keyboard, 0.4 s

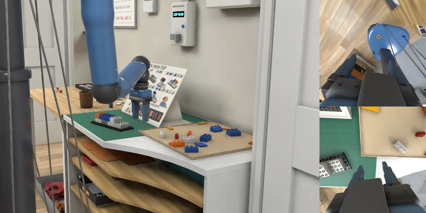R -78 373 1644, 0 100 0, 67 0 -74, 55. L -573 351 1534, -2 100 -8, 90 -1 -43, 94. Base. Camera 451, 0 19 98, 100 -1 0

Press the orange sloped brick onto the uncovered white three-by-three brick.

R> d46 f4 s54 e37
